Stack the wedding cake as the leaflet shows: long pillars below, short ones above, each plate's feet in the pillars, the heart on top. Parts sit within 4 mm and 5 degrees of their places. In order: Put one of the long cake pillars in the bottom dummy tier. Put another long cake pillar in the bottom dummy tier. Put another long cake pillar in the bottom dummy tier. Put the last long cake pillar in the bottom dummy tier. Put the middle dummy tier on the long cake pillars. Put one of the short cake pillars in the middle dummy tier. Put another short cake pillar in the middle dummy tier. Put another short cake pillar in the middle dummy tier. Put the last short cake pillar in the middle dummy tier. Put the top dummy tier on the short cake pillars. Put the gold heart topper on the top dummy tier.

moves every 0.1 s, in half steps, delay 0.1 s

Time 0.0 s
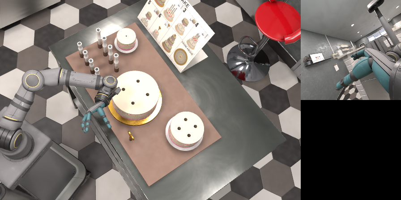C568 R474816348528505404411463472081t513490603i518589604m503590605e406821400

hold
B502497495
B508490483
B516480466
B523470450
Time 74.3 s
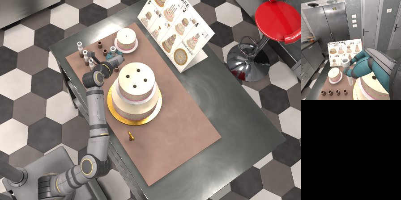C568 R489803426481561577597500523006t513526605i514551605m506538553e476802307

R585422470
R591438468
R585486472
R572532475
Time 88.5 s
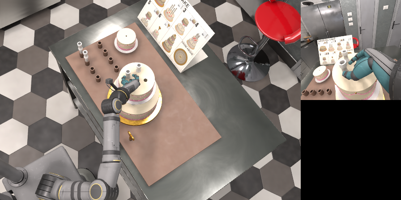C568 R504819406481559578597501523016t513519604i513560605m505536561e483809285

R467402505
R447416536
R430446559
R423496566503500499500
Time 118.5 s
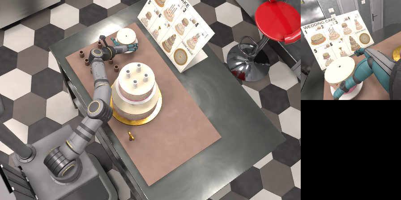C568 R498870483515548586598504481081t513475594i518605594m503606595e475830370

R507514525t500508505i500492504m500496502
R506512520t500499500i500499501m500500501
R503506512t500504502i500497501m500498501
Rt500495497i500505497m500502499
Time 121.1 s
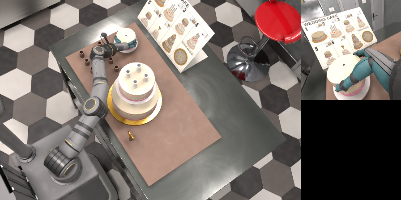C568 R499873488515548586598504481081t513487602i517591603m503591605e470836375

R503472499
R502450496
R503430488
R504414476500496500500t501528503i500480504m501484501
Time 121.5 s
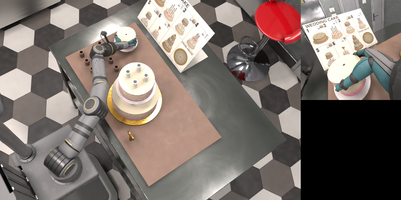C568 R499869488515548586598504481081t513488602i517592603m503592605e470834374

R508404462500494500500
R511404446503492499500e543434438
R511408435503490499500e543434427
R512410429502490501500e538436419
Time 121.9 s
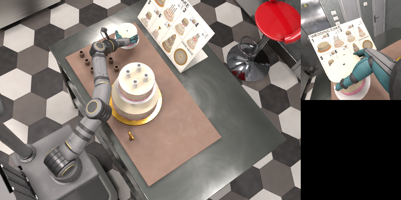C568 R500853482513548587599504484081t513489603i517593602m503593604e475823367

R513410427500488500500
R513412427500488500500
R513412427500488500500t499526503i500478505m500482502
R513412427502490501500
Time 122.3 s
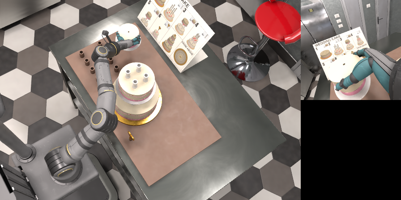C568 R502837470507547588599504491081t513489603i517593602m503593604e481811351

R513412427502490501500e505458415
R513414427502488501500
R514414428500488500500
R514412428501488498500
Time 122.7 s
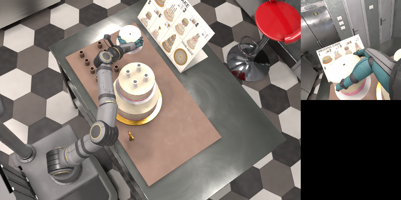C568 R504821456500546589600504497081t512488603i517593602m503593604e482803336

R514410428503488499500
R513412425502488501500e503494429
R515412426502490501500e506504437
R515412426502490501500
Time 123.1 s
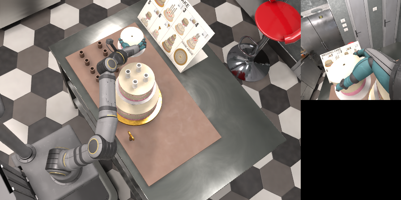C568 R507806443494546589600504505081t512488603i517593602m503593605e481799322

R515412428502488501500
R515410428502488501500t501525503m501482502
R515412426502488501500
R518418420502488501500
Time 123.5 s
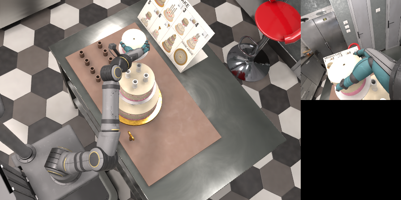C568 R509788429487545588599504512081t512488603i518593602m503593605e482801311

R518430416502488501500
R520462410502486501500
R519500412503486499500
R517542431503490499500
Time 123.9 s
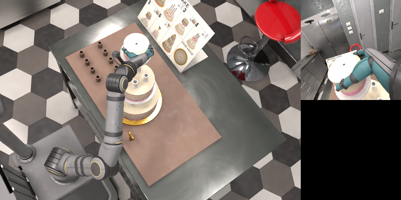C568 R511778415481545587598504519081t512488603i518593602m503592605e484804306

R510570457502494501500
R504576480
R504566491
R502546495
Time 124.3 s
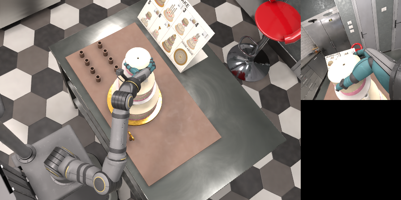C568 R513788406477544587597503524081t512488603i518593602m503593605e486813294

R503528497500498500500
R503516499
R502508501
Rt501524503m500481502
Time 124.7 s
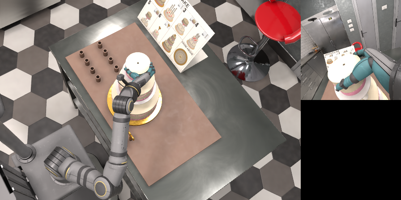C568 R513795405476544587597504525081t512488603i518593602m503592605e487817291

hold
hold
R501498498
hold
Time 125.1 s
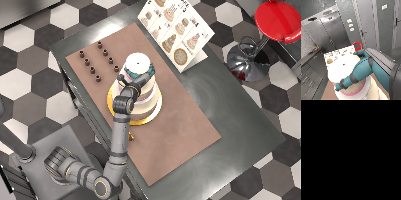C568 R513795405476544587597504525081t513488603i518592602m503592605e487817291

R503504499502500501500
R502508501
R502512501501502503500
R502512501t499523503m501481502
R502512501
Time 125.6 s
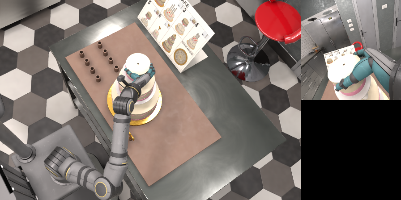C568 R513797406476543587597504524081t513488603i518592602m503592605e487818291

R501512498
R501512498
R501512498
R503512499
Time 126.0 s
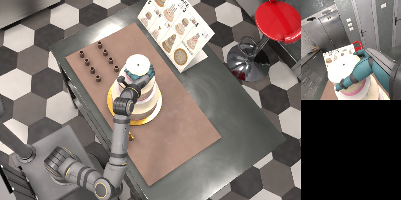C568 R513799406476543587597505524081t513488603i518592602m503592605e487819290

hold
hold
R500498500
hold
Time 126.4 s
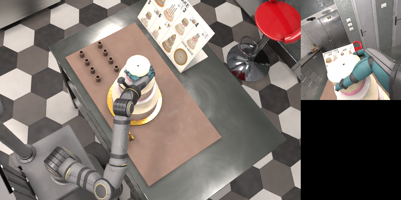C568 R514800405477543587597504524081t513488603i518592602m504592605e487819289

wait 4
R502500501t499514503i499486504m500487502
Rt500503501i500497501m500497501
Rt500499500i500501500m500501500
Ri500502499m500502499
Rt501500500m500502498
Rt501500500i500502498m500502498
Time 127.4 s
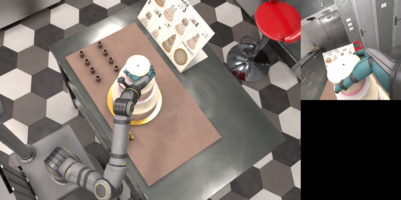C568 R514800405476543587597505524081t513484601i518595601m504594604e487819289

Rt500496498i500506495m500506496
Rt500489493i500512491m500510493
Rt502488492i500512491m500510492
Rt501493495i500507496m500505496
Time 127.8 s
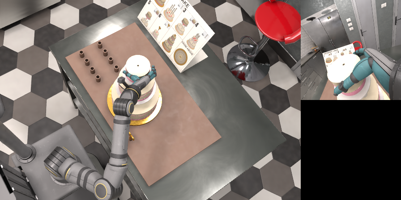C568 R514800406476543587597505524081t513478598i518603595m504601599e487819289

Rt498499498i500501500
Rt498501500i500497503
hold
hold
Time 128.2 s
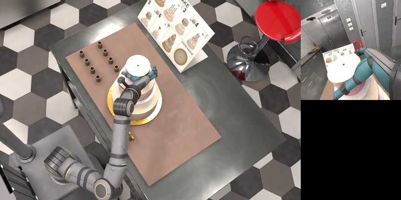C568 R514800406476543587597505524081t513475595i518606594m504605596e487819289

Ri500499501
Ri500499500
R499500502
hold
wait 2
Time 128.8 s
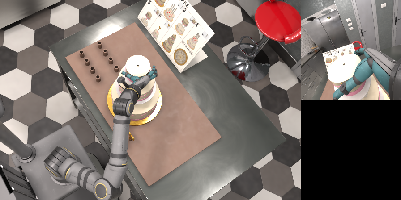C568 R513800406476543587597505524081t513475595i518603595m504605596e487819290

hold
Re484482491
Re463454486
R500500500e443434481
Re436430487
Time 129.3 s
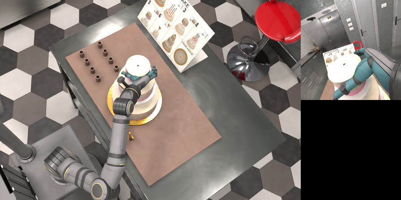C568 R513801406476543587597505524081t513475595i518603595m504605596e484816288

Re434432495
R502500501e438438501
Re445448506
Re462466507
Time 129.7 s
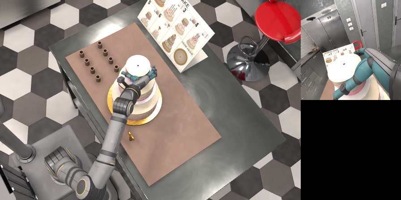C568 R513801406477543587597505524081t513475595i518603595m504605596e473803287

hold
hold
hold
R504492486
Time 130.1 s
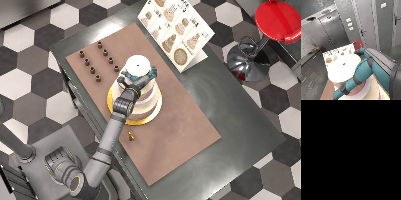C568 R514801406477543587597505524081t513475595i518603595m504605596e468799288

R509484469
R518476440500498500500
R523478418t500503501i500498501m500497502e504544451
R520512410498494499500t500507505i500492506m500491506e503558440
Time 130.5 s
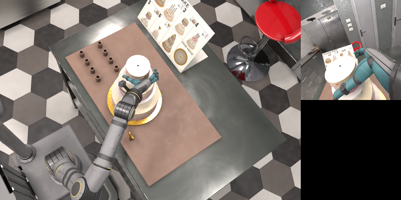C568 R515798399476543587597505524081t513475595i518603595m504605596e469802284

R514554414497490497500t500511507i500489508m500487508e500572436
R509586421495486496500t500509505i500489507m500487507e500586435
R509598425495486496500t500506503i500487506m500487504e498592440
R508602427493484497500t500507503i500485504m500488502e493594447
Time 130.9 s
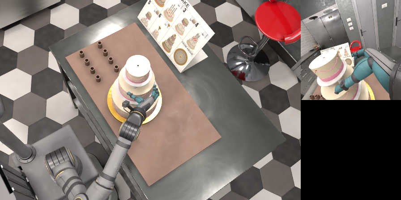C568 R518808383472545585595503530081t513485601i518593603m504591604e469814273

R507602429493484497500i500488502m500489501e488596453
R506602428493484497500t500508502i500491500m500488500e483596460
R506602428495486496500t500511502i500490500m500488500e476596465
R507602429495486496500t500509501i500489500m500488500
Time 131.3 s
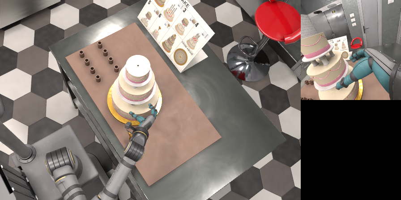C568 R519826369465548580592501539072t513493604i518578605m504577605e467832264

R507602429493486497500t500510500i500489500m500488500
R507602431493484497500t500511500i500490500m500495500
R505602430493484497500t500511500i500495500m500494500
R505600430493486497500t500511500i500496500
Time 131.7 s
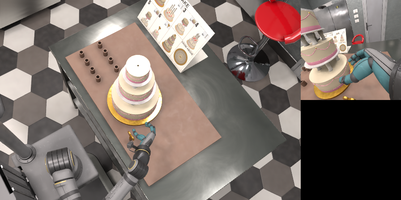C568 R519848354459552575588500548044t513507605i518564606m504565606e460853259

R506596433493486497500t500506500m500499500e467552496
R500584452495488498500t500506499i500493499m500497499
R493570475496492498500t500501500i500499500m500499500
R490546498496496498500t500503500i500498500m500498500
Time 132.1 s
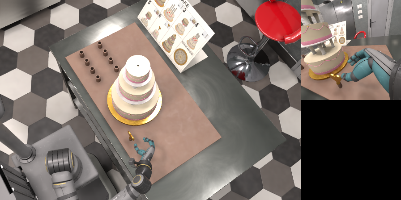C568 R519863345455554571584500554034t513514604i518560605m504562605e455861259

R492526508t501512498i500494499m500496499
R496512509t500502500i500502500m500501500
R497506507i500503500
hold
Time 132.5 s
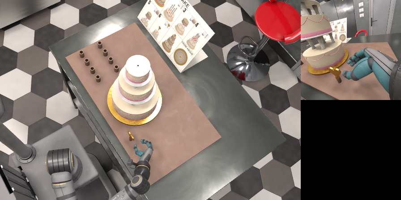C568 R518868346454556569583500555029t513519604i518560605m504561605e453864259

Rm500501500
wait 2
R499494497500498500500
R497488497500496500500
R493492501
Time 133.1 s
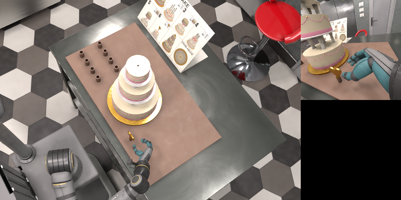C568 R517868346454556569583500555032t513517604i518561605m504562605e453864259

R492500508
R493506510
hold
R500502504
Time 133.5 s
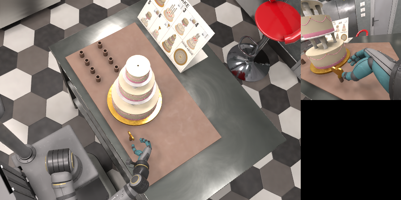C568 R516867346453556569582500557032t513517604i518561605m504562605e453864259

hold
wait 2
R496506509
R490514517
R484522526
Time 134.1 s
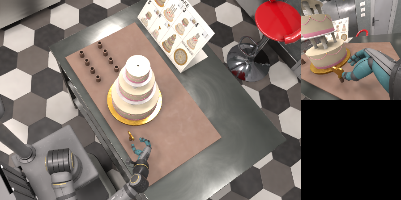C568 R516868347453556569582500557032t513517604i518561605m504562605e453864259

R481524529
R480524530
R483520528
R485518524
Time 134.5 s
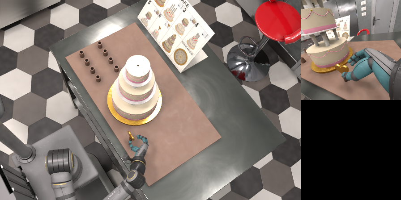C568 R512872352453556569582500557032t513517604i518561605m504562605e452865259

R489516519
R493510512
hold
hold
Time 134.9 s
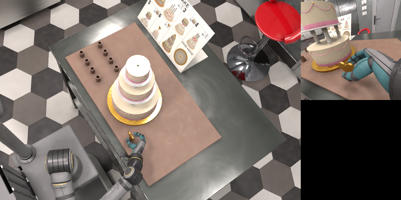C568 R510875356453556569582500557032t513517604i518561605m504562605e451866259

Rt500503500i500497500m500497500
Rt500505500i500495500m500495500
Rt500505500i500495500
Rt500505500i500495500m500495500
Rt500504500i500495500m500495500
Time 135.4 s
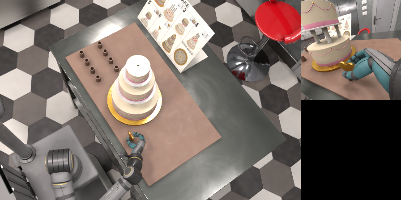C568 R509875356453556569582500557024t513521604i518557605m504558605e451866259

Rt500504500i500495500m500495500
Rt500504500i500495500m500495500
Rt500504500i500495500m500495500
Rt500504500i500495500m500495500
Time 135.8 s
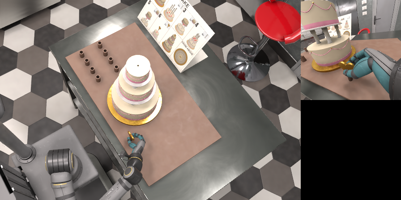C568 R509875356453556569582500557014t513525604i518552605m504552605e451866259

Rt500504500i500494500m500495500
Rt500505500i500494500m500495500
Rt500505500i500494500m500495500
Rt500502499i500497499m500499499
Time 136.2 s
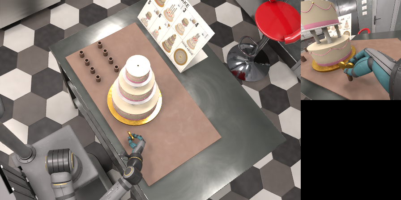C568 R509875356453556569582500557004t513529605i518546606m504546606e451866259

Rt500508497i499495497m500499498
Rt501513494i499493496m500497497
Rt502515494i499494496
Rm500497499
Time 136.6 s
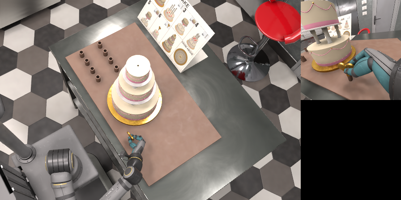C568 R509875356453556569582500557002t512529605i518543606m504545604e451866259

Rt502514495
Ri499492496
Rt502512496
hold
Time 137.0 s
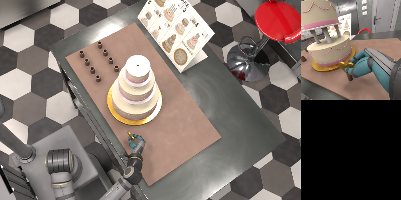C568 R509875356453556569582500557001t513531604i517545605m503546605e451866259

hold
R501484503
R501464503
R501436503
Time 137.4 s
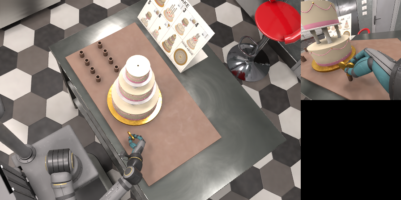C568 R509874356453556569582500557001t513531604i517545605m503546605e451866259

R501416503
R501400503
R500396504
R501394507
